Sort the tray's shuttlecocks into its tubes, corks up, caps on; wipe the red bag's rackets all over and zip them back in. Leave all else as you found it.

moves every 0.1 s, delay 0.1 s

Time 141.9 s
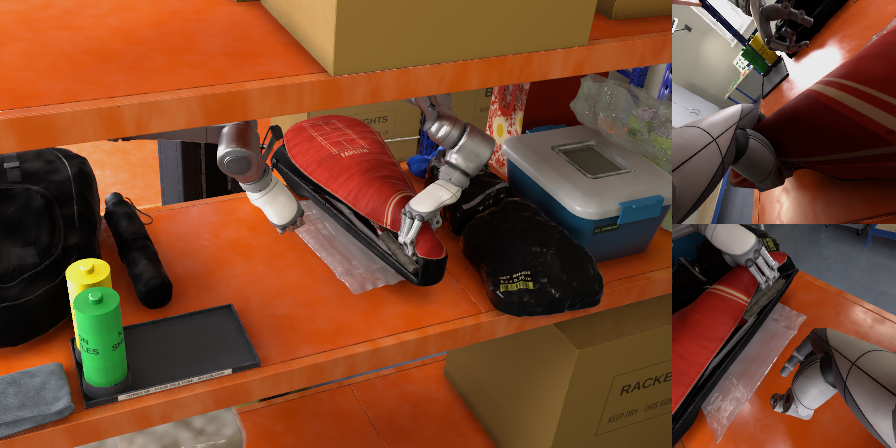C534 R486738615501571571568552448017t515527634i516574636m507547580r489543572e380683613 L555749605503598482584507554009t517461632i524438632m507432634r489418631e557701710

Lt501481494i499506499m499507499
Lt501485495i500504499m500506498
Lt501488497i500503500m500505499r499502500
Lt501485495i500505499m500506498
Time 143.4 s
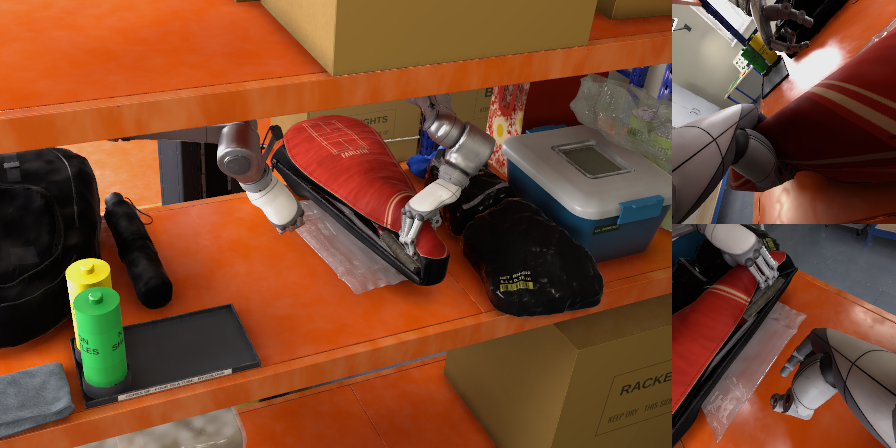C534 R486738615501571571568552448017t515527634i516574636m507547580r489543572e380683613 L555749605504598482584507554012t516464633i524438634m507434635r489421631e557701710

Lt503473489
Lt502478492i499507498m500507497r500503500
Lt501484495i500504499m500505498
Rt498490500i505508500m498495502r499496503 Lt501489497i500501500m500504499
Rt496474500i506517501m498500507r498500509 Lt500492498i500501500m500503499r500502500
Rt496475501i507519501m499504511r498502510 Lt501489497
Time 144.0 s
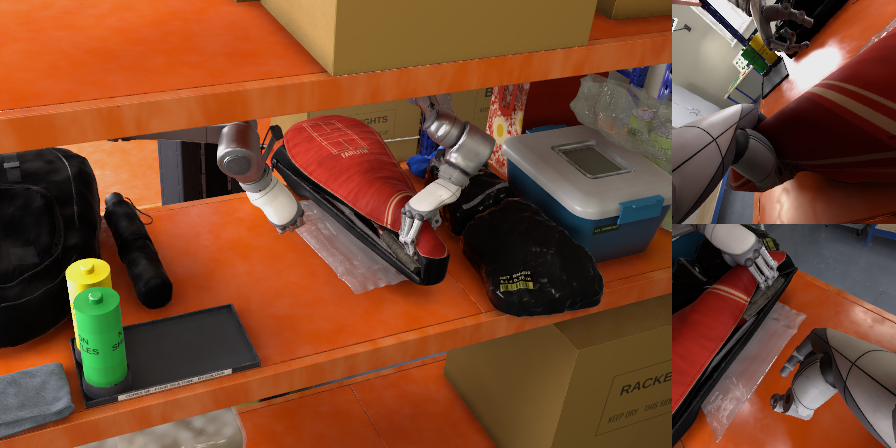C534 R486738615501571571568552448019t514526634i517576636m506546581r489542572e380683613 L555749605504598482584507554015t516466634i524437634m507433635r489421631e557701710

Rt497481501i504519500m500505511r499503511 L500498503t502485496i500505499m499505498
Rt498487499i503519498m500506511r500504511 Lt502482495m499506498r500503499
Rt498489498i501519497m500507511r500505510 Lt502480495i499507498
Ri501519495m500508510r500506510 Lt502480495m500507498
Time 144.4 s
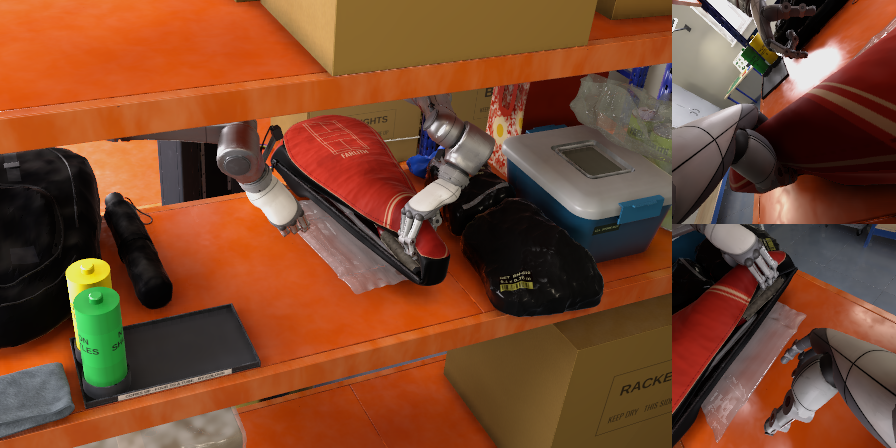C534 R486738615501571571568552448062t510498635i524601636m505549595r487544586e380683613 L555749605504598482584507554021t515470635i525434635m507432636r489420632e557701710

Ri501519493m500509510r500507510 Lt502479494i499508497
Ri502516493m500510510r500508510 Lt502478494
Ri502515492m500511509r500509509 Lt502477493i499508497m499507497
Ri501513492m500512508r500510509 Lt502477493i499508498
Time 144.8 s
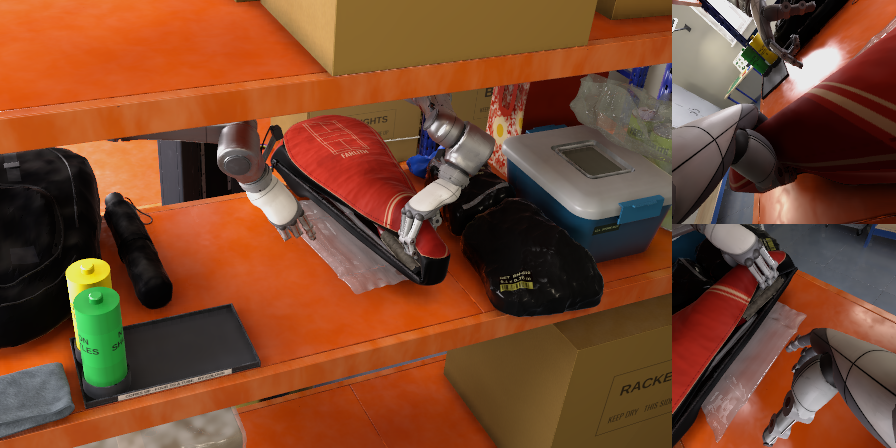C534 R486738615501571571568552448087t509490633i526626629m505561608r487553600e380683613 L555749605504598482584507554018t515469635i524436634m507433636r489421631e557701710

Ri501512492m500513508r500511508 Lt502477493i499508498m499507497
Ri501511491m500514507r499512508 Lt502476492i499509497m500507497
Ri501510491m500514506r499513507 Lt503476492
Ri501509491m500515505r499514506 Lt503475491i499510497m500508497r500503499
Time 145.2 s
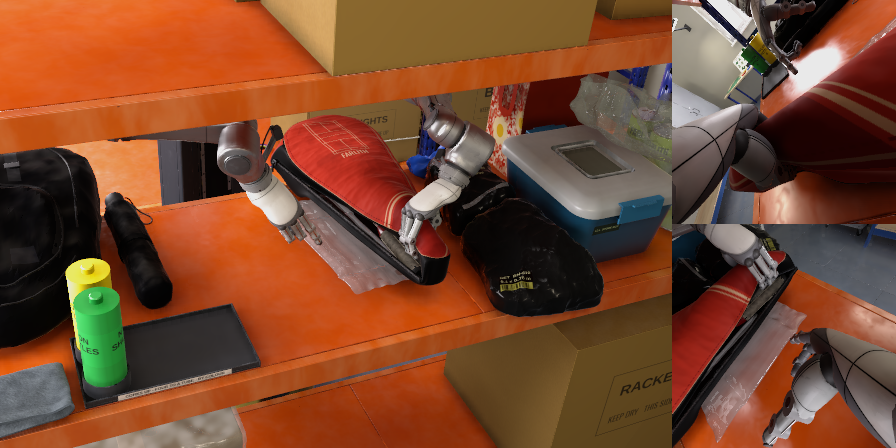C534 R486738615501571571568552448103t509490633i527641618m505577619r487566611e380683613 L555749605504598482584507554015t516466634i524437634m506433636r489421631e557701710

Ri501510489m500516504r499514505 Lt503475491
Rm500516502r499515504 Lt503474490i499510497
Rm500517501r499516503 Lt502479493i499507498m499506498
R499498502m500517500r499516501 Lt501485495i500504499m499505498r500502500
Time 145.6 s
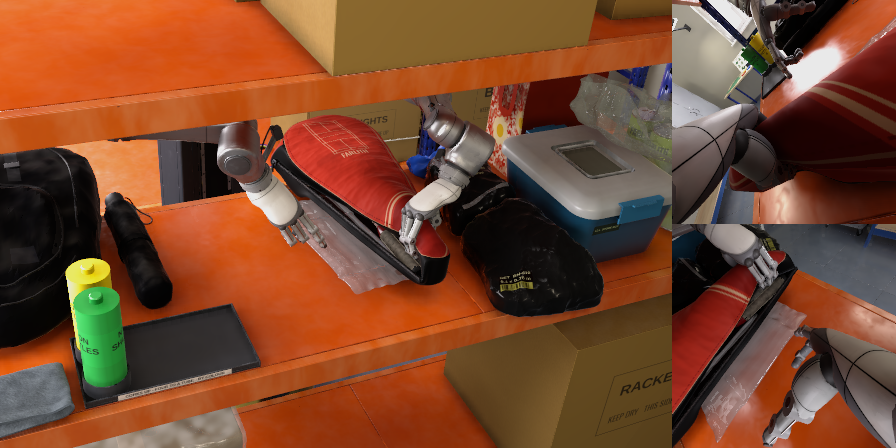C534 R486738615501571571568552448104t509490633i529653606m505597625r486584618e380683613 L555749605504598482584506554012t516464634i524438634m507434635r489421631e557701710

Rm500517499r499516500 Lt501491498i500501500m500503499r500501500
Rm500517498r499517499 Lt501492498i500501500
Rm500513498r499517498 Lt501488497
Rm500510499r500513498 Lt502484496i499505499
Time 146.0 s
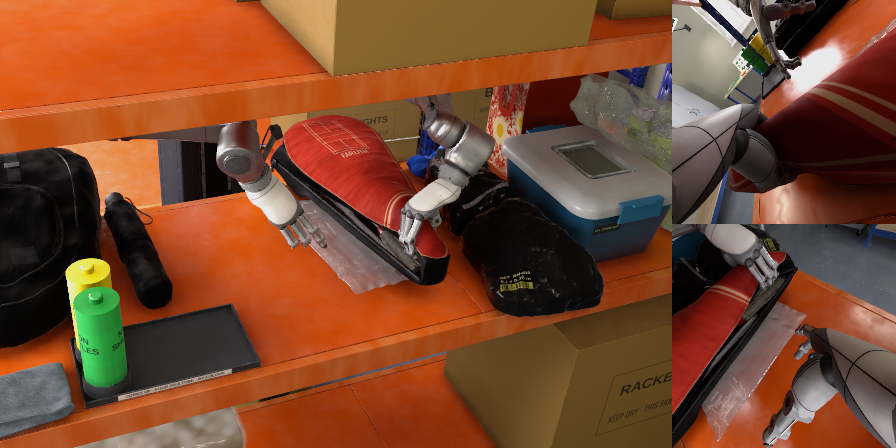C534 R486738615501571571568552448104t509490633i529654605m505619624r484606620e380683613 L555749605504598482584507554020t515470635i525435635m507432636r489420631e557701710

Rm500507500r500510499 Lt502482495i499506498m499506497
R500499502m500506500r500507500 Lt502481495i499507498
Rm500506500r499506500 Lt502480495m499507498
R500499501m500506500r499506500 Lt502479494i499507498m500507498
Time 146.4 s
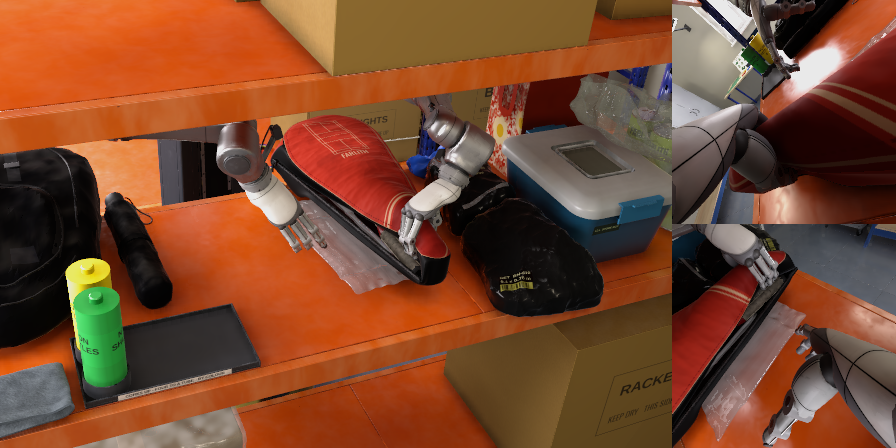C534 R486738615501571571568552448104t509490633i529654604m505631624r484621618e380683613 L555749605504598482584507554021t515471635i524435635m507432636r489420631e557701710

R502500498498499499500m500506500r499506500 Lt502478494i499508498
R505501493495497495500m500506499r500506500e506502498 Lt503477493
R510502486489494491500m500506499r500506499e506501498 Lt503476493i499508497m499507497r500503500
R515502478483490488500m500506499r500506499e506500498 Lt503475492i499509497
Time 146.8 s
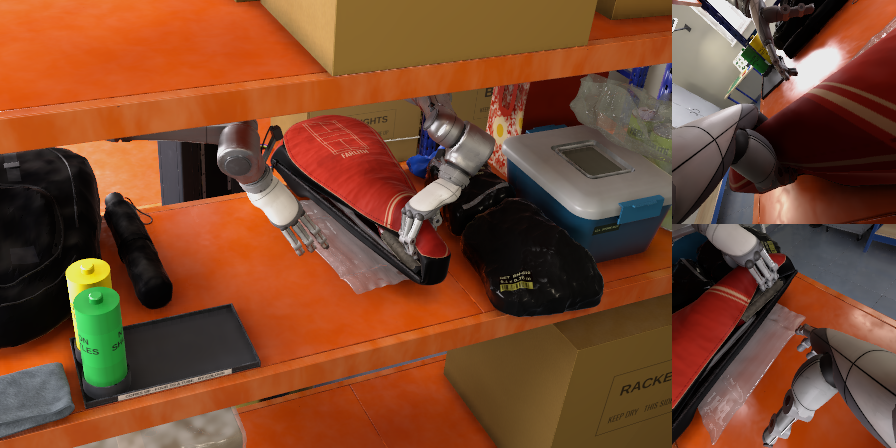C534 R487739614502573569570548447104t509490633i529654604m505639623r483629618e381683613 L555749605504598482584507554019t515470635i524436635m507433636r489420631e557701710

R519501471477487485500m500506499r500506499e506500498 Lt503475492m499508497
R522500464471483482500m500506498r500505499e506502498 Lt503475492i499509497r500504499
R525497459464479481500m500506498r499506498e507499498 Lt503474491
R527493458458475480500m500506498r499506498e510500497 Lt503474491i499509497
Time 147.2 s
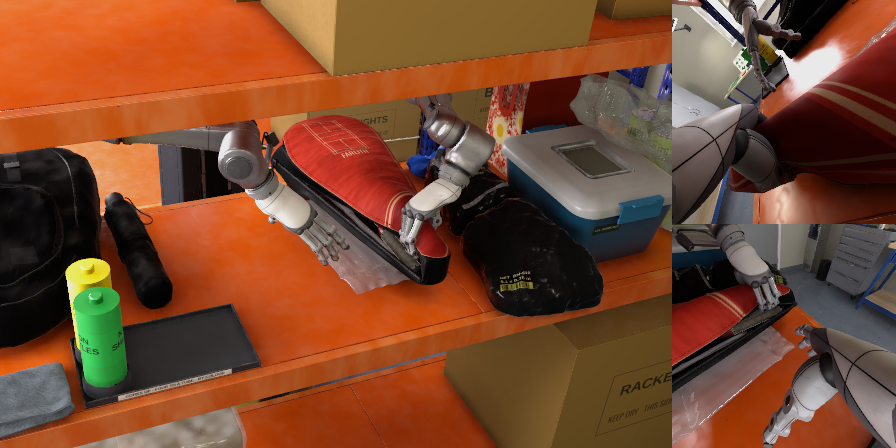C534 R494740600507590543586516452104t509490633i529654604m505647622r483637617e382683612 L555749605504598482584507554015t516467634i524437634m506434635r489421631e557701710

R529487458451471480500m500505498r499506498e510501497 Lt503473490i499510497m500507497
R530481462445467481500m500506497r500505497e508499498 Lt503473490m500508497
R530476470440464483500m500506496r500506497e509499498 Lt502477492i499508497m500507497
R531471481436461484500m500506496r500506496e511500497 Lt502483495i499504499m500505498r499502500
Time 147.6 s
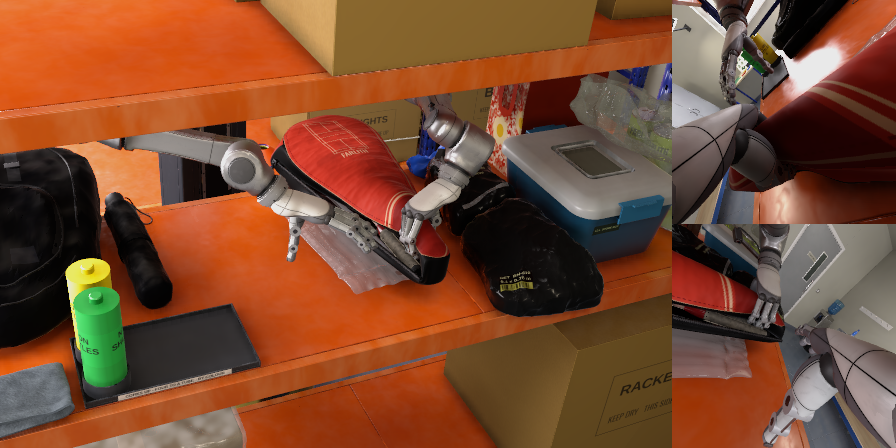C534 R506736579526595483596473497104t509490633i529654604m505654619r482645614e385682611 L555749605504598482584506554012t516465634i524439634m507434635r489422631e557701710

R530467494434459485500m500505496r499505497 Lt501488497i500501500m500503499
R526465505432459487500m500505497r499505496 Lt500493498i500499500m500502499r500501500
R522463511432461488500m500504496r499505496 Lt501490498i500502500m499503499
R517462515433462489500m500504497r500504496e514490498 Lt502486497i500504499m499505498
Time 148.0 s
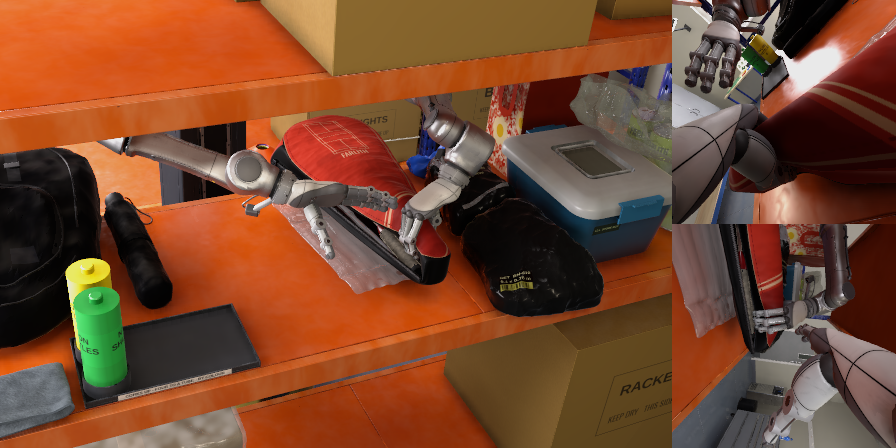C534 R520721572565544438571494570104t509490633i529654604m505662613r481652609e388680611 L555749605504598482584507554019t515469635i524435635m507432636r489421632e557701710

R512467521435463490500m500502498e513486499 Lt502482496i500505499
R505476527439463490500r500501499e513487499 Lt502480495i499506498
R499486531444464491500e513488499 Lt503478495m500506498
R493495531450465493500e513489499 Lt503477494i499507498
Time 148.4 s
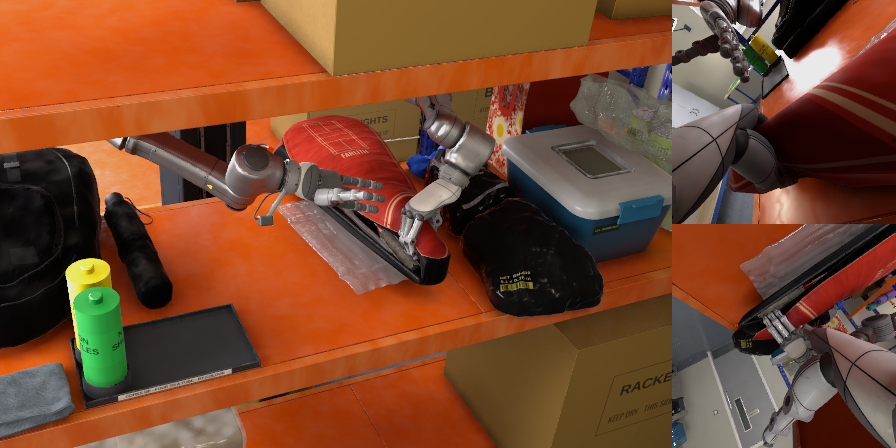C534 R527705581595486470531562572104t509490633i529654604m505665611r481656605e392674610 L555749605504598482584507554023t515473635i525435635m507432636r489420632e557701710

R489502529457468495500e512491499 Lt503477494m500507497
R486507524464471497500e509491500 Lt503477493i499508498r500503499
R484510520470474498500e509492500 Lt503476493m499507497
R485510516477478499500e508494500 Lt503476493i499508498
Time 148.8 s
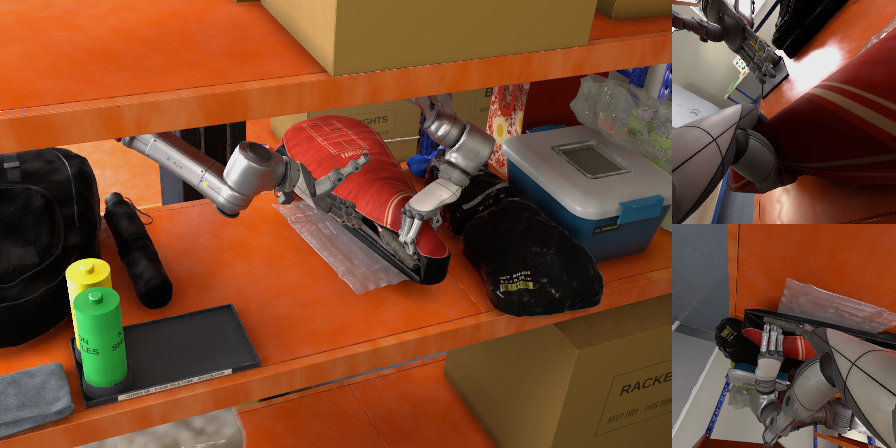C534 R523706595594480528511595529104t509490633i529654604m505666610r481656605e395670610 L555749605504598482584507554019t515470635i524436635m507433636r489421631e557701710

R488507511484484499500e508498499 Lt503476492i499509497m499507497
R492504507490490500500e507499499 Lt503475492m499508497
R496502504495495500500 Lt503475492i499509497
Lt503475492i499509497r499503499
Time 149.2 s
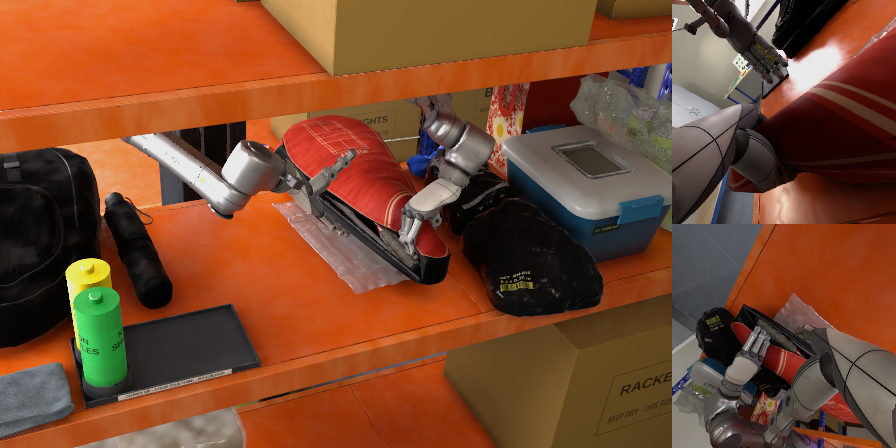C534 R518710600584491554507600506104t509490633i529654604m505666610r481656605e396667611 L555749605504598482584506554015t516467634i524437634m506434635r489421631e557701710

Lt503475491i499510497
Lt502476491i499509497
Lt502478492i499508497
R505501506 L499497502t501483495i500505499m500505498r500502500
R515506513 L499495502t501489497i500501500m500504499r500501500
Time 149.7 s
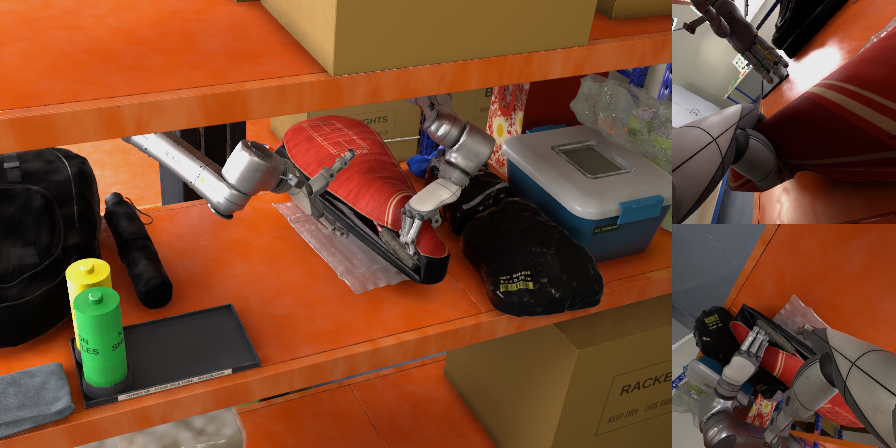C534 R518710600583491555508600505104t509490633i529654604m505666610r481656605e396667611 L555749605504598482584506554011t516464634i524439634m506434635r489422631e557701710

R523509518 L499493502t501492498i500500501m500503499
R526511519500500501500 L500492503t501488497i500503499
R525511519 L500494503t502484496m500505498
R522511517e523508497 Lt502481495i499506498m500506498
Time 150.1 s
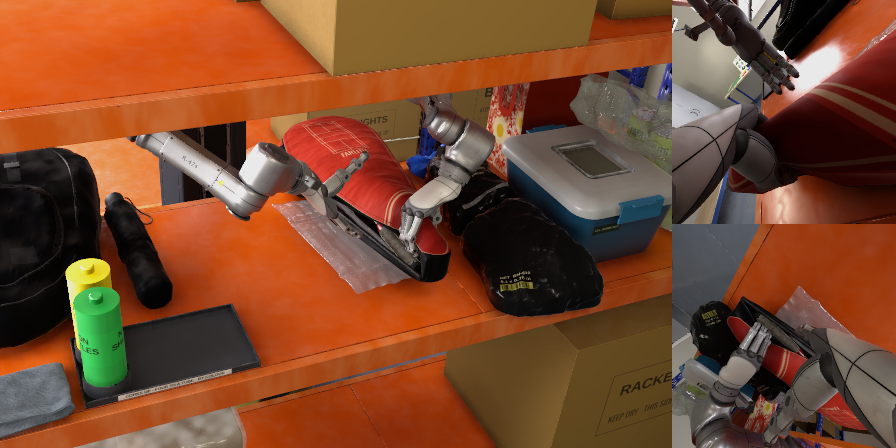C534 R526714606583491555507600505104t509490633i529654604m505666610r481656605e402670609 L555747605504598482584506554021t515471635i525435635m506432636r489421631e557700710

R517512515e520506498 Lt502480495
R514513512 Lt502479494i499507498m500507497
R512514510 Lt503478494
R511515509 L499497502t503476493i499508497
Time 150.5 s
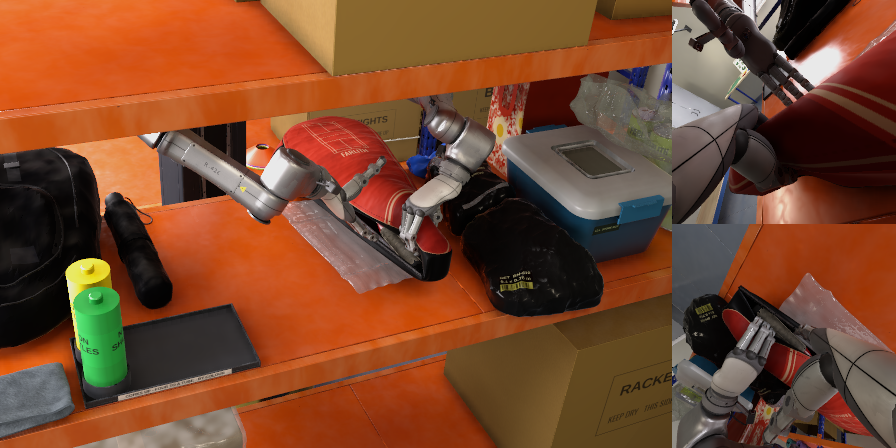C534 R534720611583492556507600505104t509490633i529654604m505665611r481656605e409672608 L555747605504598482584506554020t515471635i525436635m507433636r489421631e558700710

R510515509m498502497 Lt503475493m499506498r500502500
R509516509500500501500m498506493 Lt503474493i499508498
R509515509m499507492 Lt503473492i499507498m499506498r500503500
R508514508500500500500m501506493 Lt503473492i499507498
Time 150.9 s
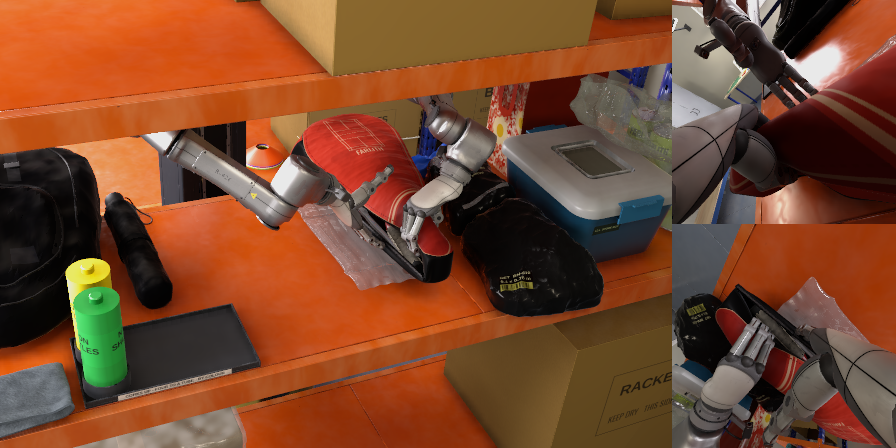C534 R538726613583494556504600504104t509490633i529654604m503665610r481656605e414674607 L556747605504598482584506554017t515471635i525439634m507435635r489421631e557700710

R508515509m502502498 Lt503475493i499505499
R509516509502500497500i500500501m503500500 Lt503477494i499504499m500503498
R510517510504500493500i500498503m503502498 Lt503479495i499503500m500502499
R512517511506500490500i500500501 L496493500t503480495i500502499r500502499
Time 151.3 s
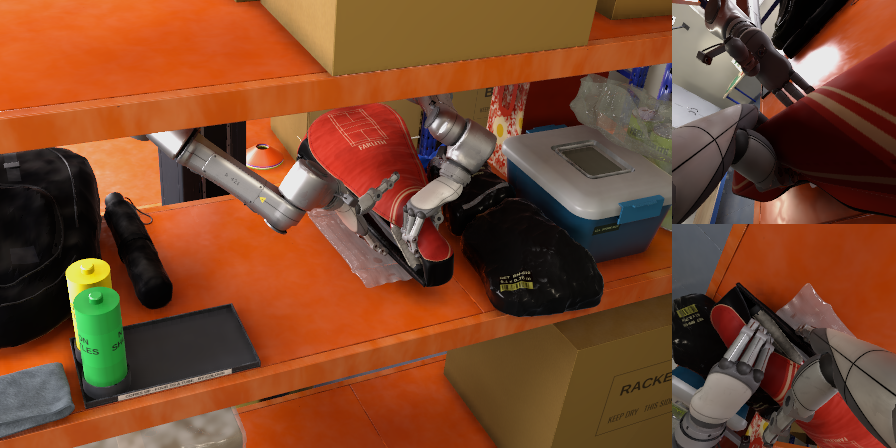C534 R541731615583497556502600503104t509490633i529655604m502663614r481656605e418676607 L556748606504599483584505554021t514475636i525438634m507437635r489421632e557700710

R511514509509501486500m502504495 Lt503480496i500501500m500501500
R507508507511501484500i500499501m500500499 Lt502483497i500501500r499501500
R502503504512500483500i500498502m500499500e495550503 Lt503481497
R498498502512500484500i500498502m500499501e494544504 Lt503479496i499503500
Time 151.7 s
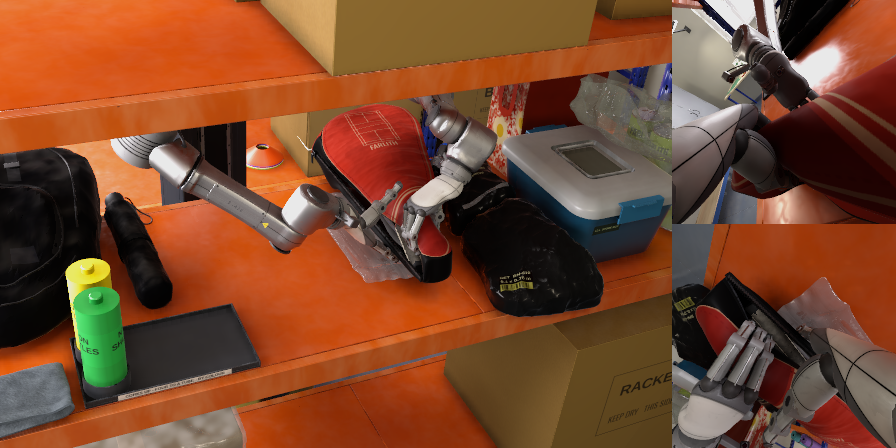C534 R545736617581479554517598512104t509490633i529657602m505667609r481656605e418692607 L556747606504598482584506553026t514478636i525437635m507435636r489421631e558700711

R496494499511500485500i500498502 Lt503478496i499503499
R495491498510500486500 Lt503479497
R495488498509500487500m499495506 Lt503479497i500503499
R495484499508500489500 Lt503476496i499504499
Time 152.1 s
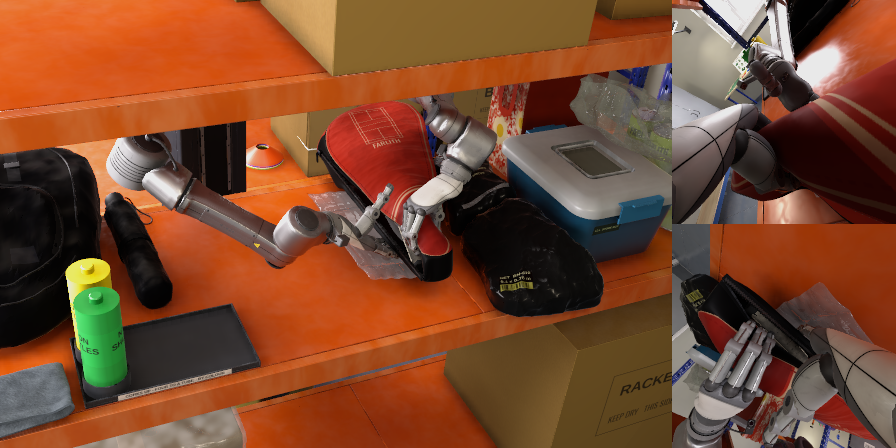C534 R542734615576460551533592523104t509490633i529657602m506671603r481657605e414704608 L556746605504598482585507553029t513481636i525435635m507436636r489420632e558700711

R494481499506500491500 Lt504474495i499505499
R492479498505500493500 Lt504474496m499503499
R491476497504500494500 Lt504473495
R491476496503500495500e496495499 Lt504471494i499506498m499505498r500503499
